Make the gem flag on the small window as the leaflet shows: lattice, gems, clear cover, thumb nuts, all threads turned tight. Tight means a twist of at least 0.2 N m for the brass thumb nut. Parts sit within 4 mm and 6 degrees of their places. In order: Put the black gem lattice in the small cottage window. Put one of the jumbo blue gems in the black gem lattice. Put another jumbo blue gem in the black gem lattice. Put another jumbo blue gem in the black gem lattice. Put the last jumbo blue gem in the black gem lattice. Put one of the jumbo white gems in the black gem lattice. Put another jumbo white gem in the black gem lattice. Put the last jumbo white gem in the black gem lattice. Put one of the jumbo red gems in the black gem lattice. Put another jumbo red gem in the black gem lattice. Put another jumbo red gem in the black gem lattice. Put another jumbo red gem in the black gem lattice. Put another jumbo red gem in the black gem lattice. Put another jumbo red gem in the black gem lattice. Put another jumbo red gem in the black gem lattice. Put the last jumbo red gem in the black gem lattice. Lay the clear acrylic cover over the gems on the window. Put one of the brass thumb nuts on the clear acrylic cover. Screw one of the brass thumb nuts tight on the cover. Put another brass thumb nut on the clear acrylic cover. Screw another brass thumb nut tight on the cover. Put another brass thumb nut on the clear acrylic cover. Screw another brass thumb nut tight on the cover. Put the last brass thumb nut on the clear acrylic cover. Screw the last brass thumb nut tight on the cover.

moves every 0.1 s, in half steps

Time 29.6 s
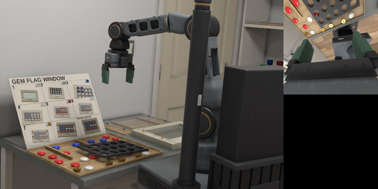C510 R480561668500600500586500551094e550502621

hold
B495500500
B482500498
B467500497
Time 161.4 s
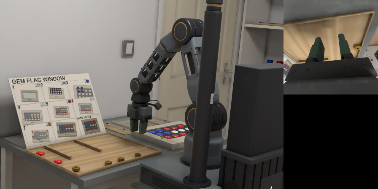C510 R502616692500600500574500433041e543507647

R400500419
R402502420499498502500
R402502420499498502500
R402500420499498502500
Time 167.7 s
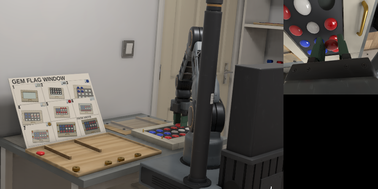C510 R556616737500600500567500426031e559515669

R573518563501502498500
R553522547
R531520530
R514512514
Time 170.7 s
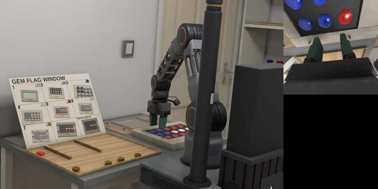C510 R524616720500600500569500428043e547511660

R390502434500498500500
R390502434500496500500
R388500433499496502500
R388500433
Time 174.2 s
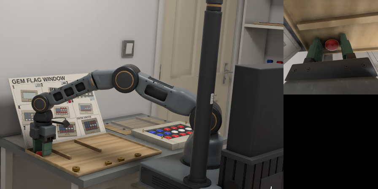C510 R412632655500600500576500435040e490552639

hold
hold
hold
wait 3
R502484501
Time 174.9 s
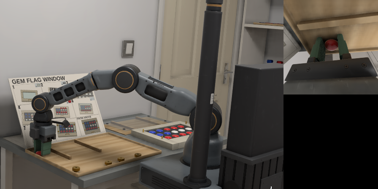C510 R412632655500600500576500435031e490552639

R502466501
R507444504500498500500
R518432512500494500500
R548442529500488500500
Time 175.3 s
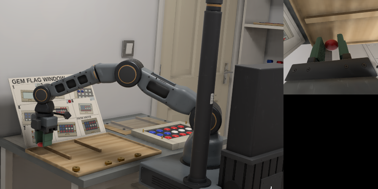C510 R414621656500600500577500437031e493545639

R576464548500480500500
R596484561498474499500
R604494567498472499500
R608500569500472500500
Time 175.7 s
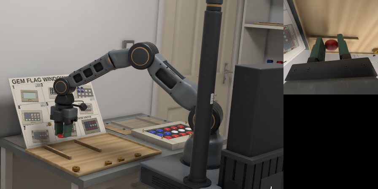C510 R433616668499600500587500451031e505529644

R609500570501470498500
R608500569501470498500
R606500568500472500500
R606500568500472500500
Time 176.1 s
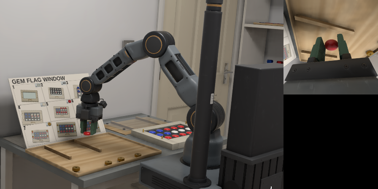C510 R456616682499600500596501471031e518519649

R608500569501470498500
R606500568501470498500
R608500569501472498500
R608502569501472498500
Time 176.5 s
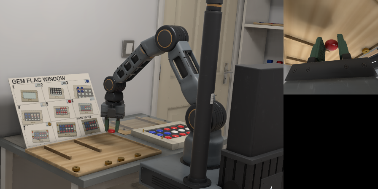C510 R479617697499600500600501492031e530514653

R608502569500470500500
R607500571500470500500
R607500571501470498500
R605500570501472498500
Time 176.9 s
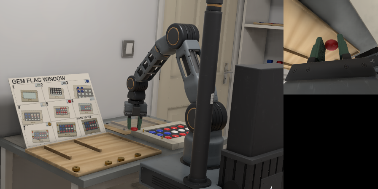C510 R503617711499600500599501514031e539512658

R607500571501472498500
R608500572501470498500
R608500572501470498500
R607500571501472498500
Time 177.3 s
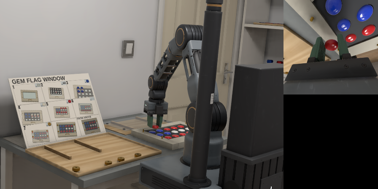C510 R526617725499600500594501535031e548513664

R608502572500470500500
R608502572500470500500
R607502571501472498500
R607500571501472498500
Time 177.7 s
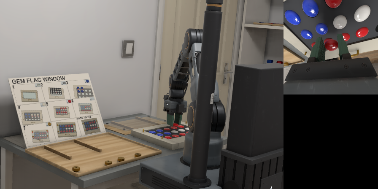C510 R549617740499600500584501554031e556517672

R605502570501472498500
R597510564501476498500
R582518554501480498500
R556520539
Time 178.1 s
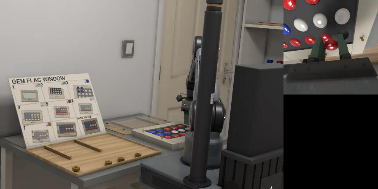C510 R570619752500600500573501569031e565524681

R536520526500496500500
R516514513
hold
hold
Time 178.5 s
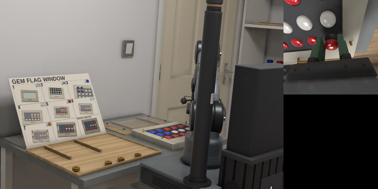C510 R575622756500600499571501570031e567528684

hold
hold
R501512498
R499524497
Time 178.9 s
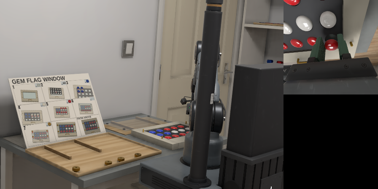C510 R575623755500600500571501570031e567528684

R499528497501500498500
R501522498501498498510
R500512500500498500505
R500504500500500500500
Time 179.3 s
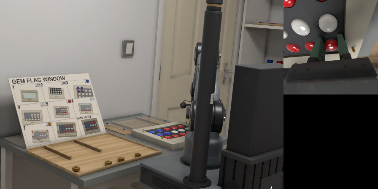C510 R575627755500600500571500571031e567530685

hold
hold
hold
hold
hold
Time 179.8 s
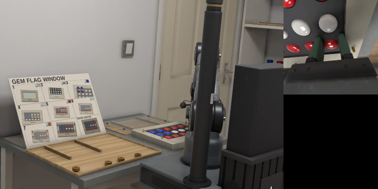C510 R575627755500600500571500570036e567530685

R500482500
R499464502499502502500
R489450505500510507500
R478446512501522513500
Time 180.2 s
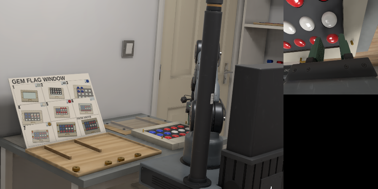C510 R573619756497600500574502567036e567527683

R465458520501534520500
R453472527498544528491
R448490531498552532500
R445496533500556533500
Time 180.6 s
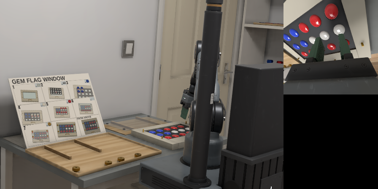C510 R563614762477597504590519538036e567528684

R443498535500556533500
R443498535500556533500
R445498536501556534500
R446498534501556534500
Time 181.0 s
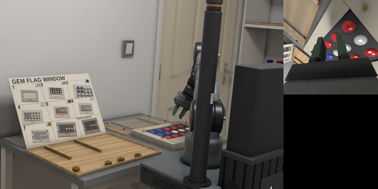C510 R551613770459589518591542500027e566530685

R448498535500556533500
R447498537500556533500
R446500538501556534500
R447504537502554533500
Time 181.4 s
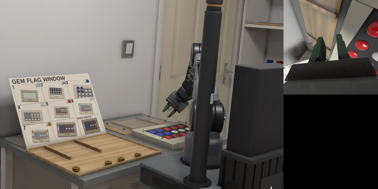C510 R540613778449577537570563466027e563531686

R448510535500548529500
R452516533499540523500
R460522528500526514500
R470524521501512506500
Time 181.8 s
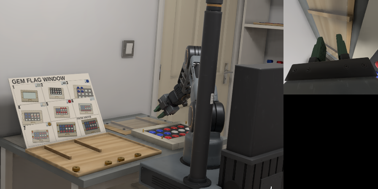C510 R530617784449570550550571451027e559534689

R483516511501504503500
R495506504502502501500
hold
hold
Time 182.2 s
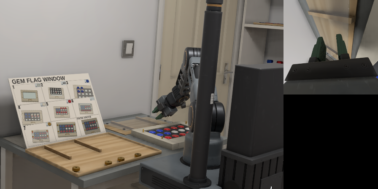C510 R529618785449569551549572451027e558536690

R493508507
R489518512
R489524512
R491522511
